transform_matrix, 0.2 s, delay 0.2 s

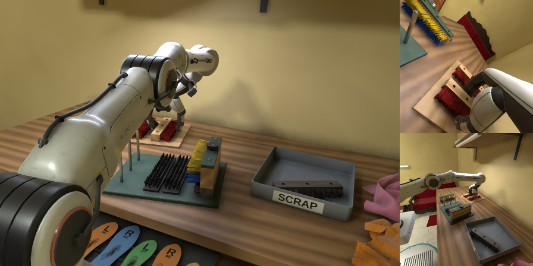R 824 229 39, 26 6 -96, -23 97 0, 66, tips 21 22 177, 34 110 178, 9 110 178, -14 57 94, -30 56 84. Base. Camera -147 -295 461, 86 35 -38, 39 -92 4
matrix: -0.938 -0.231 0.258 0.824 -0.224 0.973 0.058 0.229 -0.265 -0.003 -0.964 0.039; gripper: 0.066; thumb: 0.021 0.022 0.177; index: 0.034 0.110 0.178; middle: 0.009 0.110 0.178; ring: -0.014 0.057 0.094; little: -0.030 0.056 0.084
base: 0.000 0.000 0.000

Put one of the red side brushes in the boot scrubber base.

gripper: 0.048; thumb: 0.022 0.036 0.175; index: 0.033 0.103 0.177; middle: 0.009 0.102 0.177; ring: -0.014 0.057 0.090; little: -0.030 0.056 0.081
